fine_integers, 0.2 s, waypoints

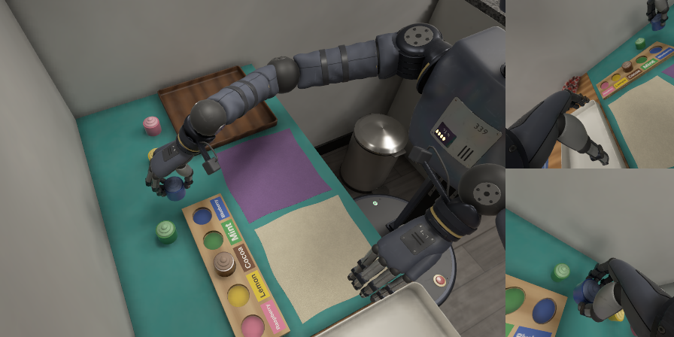R 719 -252 115, 1 0 -100, 98 -19 1, 42, tips 15 18 124, 21 75 125, 4 75 125, -12 69 122, -27 71 110. L 456 142 219, 0 0 -100, -100 0 0, 96, tips 15 12 123, 21 -106 124, 4 -106 125, -13 -107 122, -28 -104 102. Base. Camera 768 231 837, -27 -50 -82, -88 47 0
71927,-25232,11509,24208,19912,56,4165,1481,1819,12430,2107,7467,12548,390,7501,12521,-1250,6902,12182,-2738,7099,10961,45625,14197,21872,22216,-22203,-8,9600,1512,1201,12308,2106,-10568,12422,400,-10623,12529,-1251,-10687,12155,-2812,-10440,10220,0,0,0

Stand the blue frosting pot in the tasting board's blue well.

69087,-21211,10790,23009,21410,8,2680,1515,2899,12320,2123,6728,12451,368,7157,12453,-1252,6896,12185,-2728,7171,10958,45616,14223,21870,22220,-22206,0,9600,1512,1201,12308,2106,-10568,12422,400,-10623,12529,-1251,-10687,12155,-2812,-10440,10220,1,0,0
